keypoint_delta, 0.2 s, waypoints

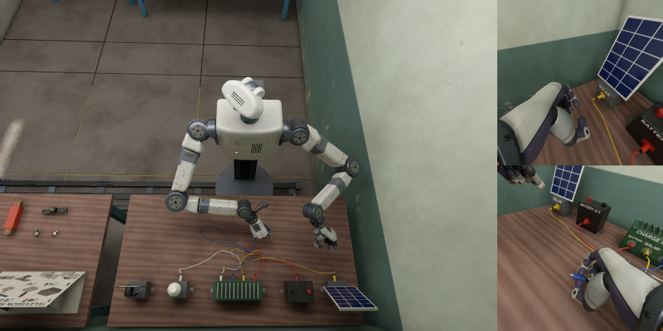R 155 1476 287, 43 90 11, 32 -4 -95, 0, tips 19 35 105, 20 56 107, 7 45 63, -10 43 56, -22 42 51. L 410 1370 184, -11 82 -56, -98 0 19, 11, tips 17 -28 106, 18 -66 108, 7 -43 74, -10 -40 66, -22 -39 59. Base. Camera 1518, 3 91 41, 100 -4 0

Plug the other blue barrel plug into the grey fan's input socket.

R442490498506500475498500482t502518489i503483487m500500500r500500500l501499500 L500500500496500501505500499t500500500i500500500m500500500l500500500 B500500500
